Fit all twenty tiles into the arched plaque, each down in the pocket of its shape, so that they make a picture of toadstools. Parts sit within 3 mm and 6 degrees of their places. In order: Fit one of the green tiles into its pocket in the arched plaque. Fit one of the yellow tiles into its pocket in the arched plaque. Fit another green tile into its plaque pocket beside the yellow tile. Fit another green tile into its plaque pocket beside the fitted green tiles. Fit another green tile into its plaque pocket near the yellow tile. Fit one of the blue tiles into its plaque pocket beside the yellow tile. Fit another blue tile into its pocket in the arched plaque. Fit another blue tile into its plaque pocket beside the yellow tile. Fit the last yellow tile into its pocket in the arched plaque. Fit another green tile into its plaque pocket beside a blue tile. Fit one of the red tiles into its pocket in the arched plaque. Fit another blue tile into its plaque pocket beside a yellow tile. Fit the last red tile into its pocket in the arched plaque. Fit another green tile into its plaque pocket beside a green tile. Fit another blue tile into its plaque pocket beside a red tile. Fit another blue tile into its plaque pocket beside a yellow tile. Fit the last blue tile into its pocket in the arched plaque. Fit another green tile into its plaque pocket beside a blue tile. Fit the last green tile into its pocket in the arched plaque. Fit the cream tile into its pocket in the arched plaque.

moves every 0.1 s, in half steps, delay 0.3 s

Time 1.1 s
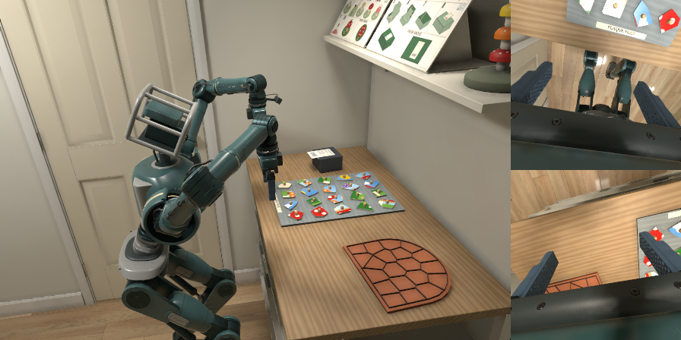C526 R499653521500600501488500599110e459614459 L494645610499600500512500401110e438605657

hold
R500496500 L500496500
R500484500e500484500 L500484500e500484500
R500468500e500466500 L500468500e500466500
R500454500e500456500 L500454500e500454500
R500446500e500454502 L500446500e500454498
R500448500e500454502 L500448500e500456498
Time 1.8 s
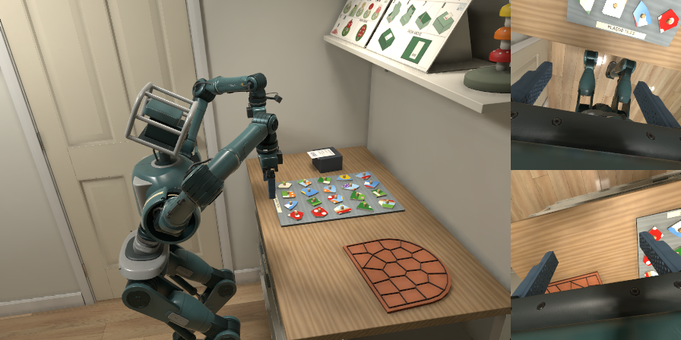C526 R499650521500600500488500599110e459613459 L494642610499600500512500401110e438604657

R500454500e500456500 L500454500e500456500
R500458500e500456500 L500458500e500456500
R500458500e500456500 L500458500e500456500
R500456500e500456500 L500456500e500458500
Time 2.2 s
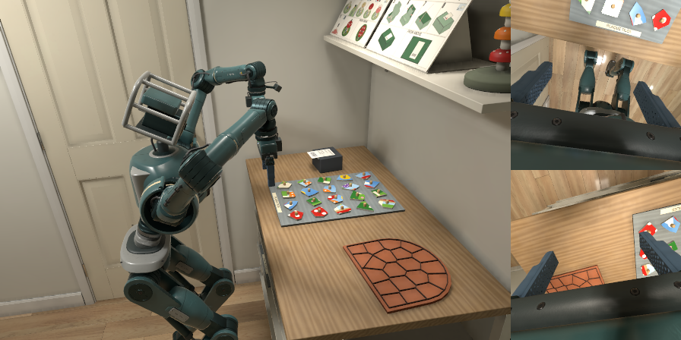C526 R499639521500600501488499599110e459603460 L494631610499600500512500401110e438594657

R500458500e500458500 L500458500e500458500
R500462500e500460500 L500462500e500458502
R500472500e502460496 L500472500e500460504
R500486500 L500484500e500476504
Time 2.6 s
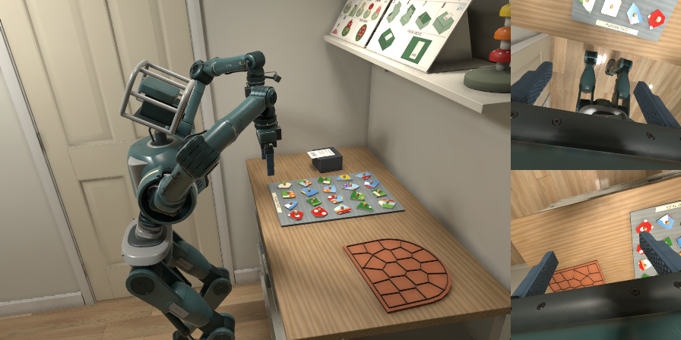C526 R499630521500600501488499599110e459594460 L494622610499600500512500401110e438585657

R500496500
hold
hold
hold
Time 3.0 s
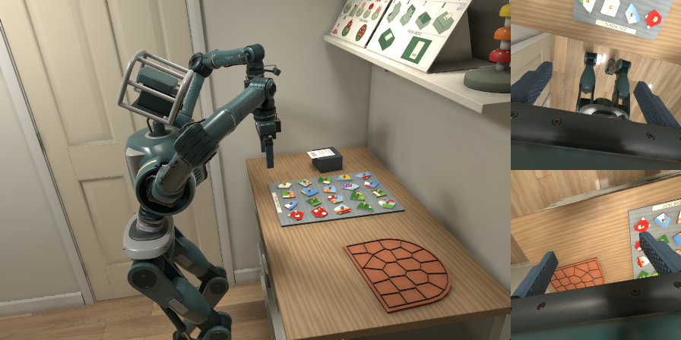C526 R499626521500600501488499599110e459586459 L494617610500600500512500401110e438577657

hold
B500500504
B500499512
B501498523
B502497534
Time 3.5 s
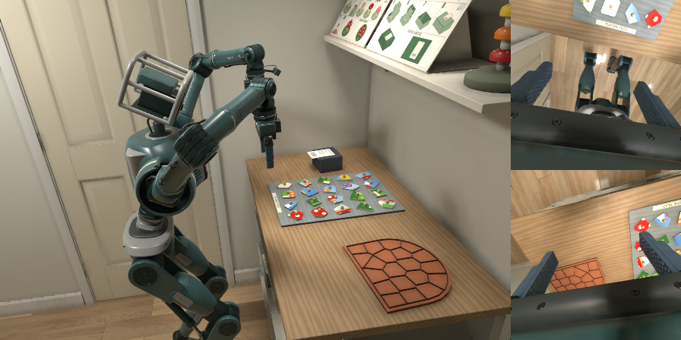C526 R499625521500600501488500599110e459586459 L494617610499600500512500401110e438578657

B502497544
B502496553
B502496560
L500500500 B503495567
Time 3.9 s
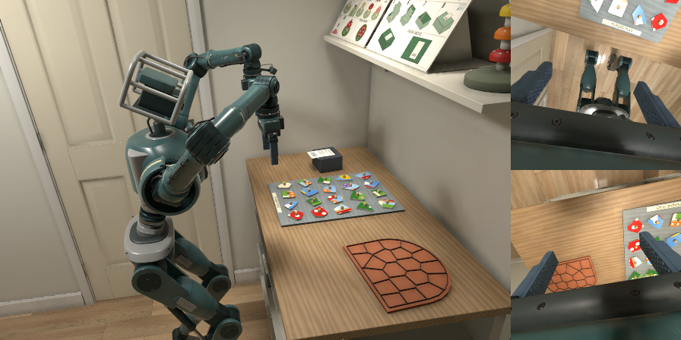C526 R502625527500600501480499598110e465586462 L491617616499600500519500402110e432578659

B503495573
B503494578
B503494581
B503494583
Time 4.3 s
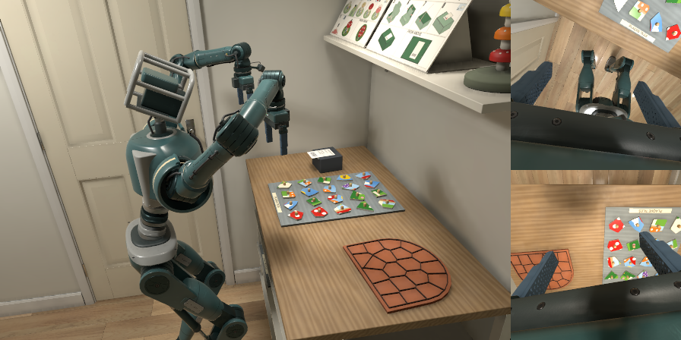C526 R508625544500600500463500593110e482586472 L480617629500600499537500407110e416578661

B503494583
B503494582
B504494579
B503494575
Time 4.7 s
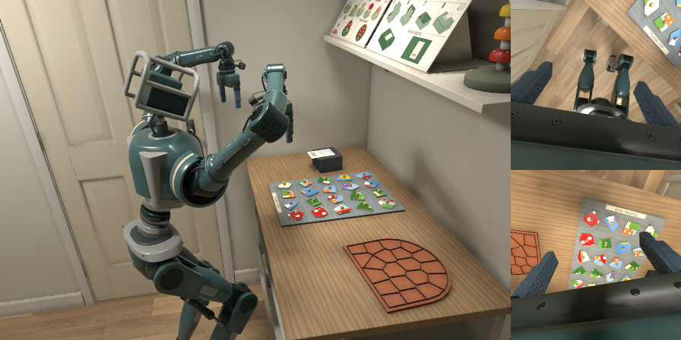C526 R510625567500600500442500581110e502586491 L463617643500600499558500418110e394578659

B503495569
B502496563
B502496556
B502496547
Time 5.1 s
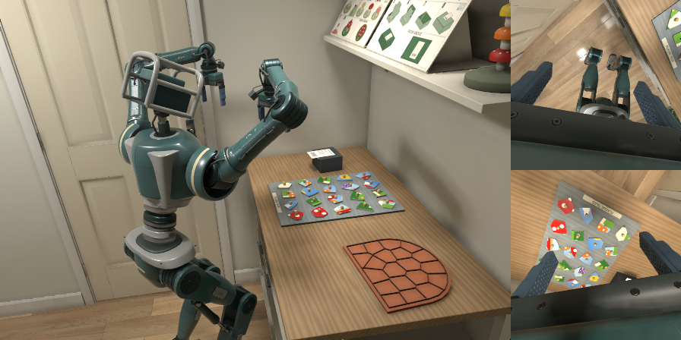C526 R507625589500600500425500566110e517586514 L445617653500600499575500434110e373578652

B502497537
B501498527
B500499517
hold
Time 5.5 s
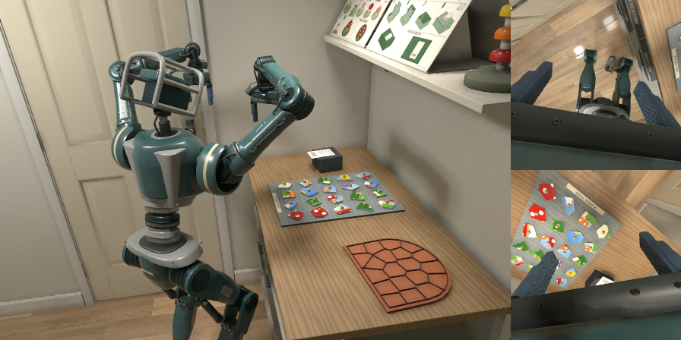C526 R502625603500600500416500554110e524586532 L431617657500600499584500446110e359578644

hold
hold
hold
hold
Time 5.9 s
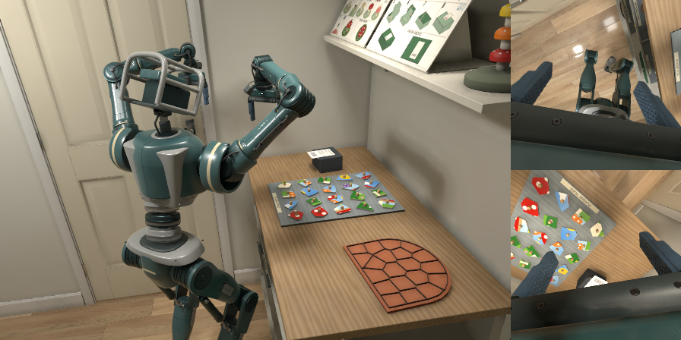C526 R501625607500600500414500550110e526586538 L427617657500600499586500450110e355578641

R504504502500502500460
R508510503500504500460
R515518506500512500460
R521526508500522500460
R525532509500532500460
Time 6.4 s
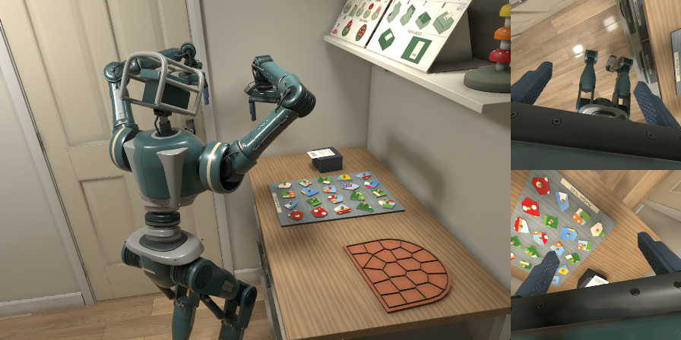C526 R501626607500600501414499551101e526587538 L427617657500600499586500449110e355578641

R527534511500536500460
R529534511500538500460
R529534511500540500464e515518504
R531536510500540498500e515520504
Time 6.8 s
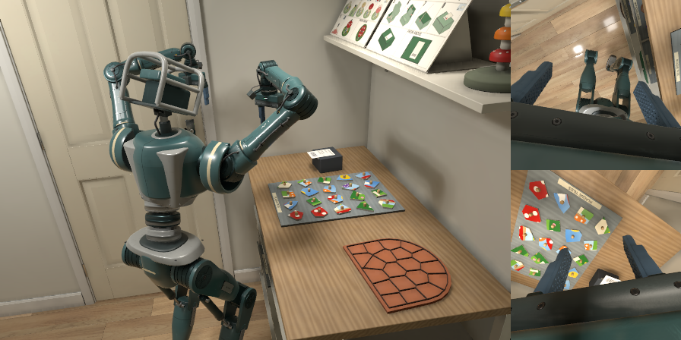C526 R506631609500600500424499566065e527588538 L427617657500600499586500449110e355578641

R529536511500538498500e511514505
R527536511500538500500e506510503
R529536511500538500500e513518505
R529536511500540500500e517526506
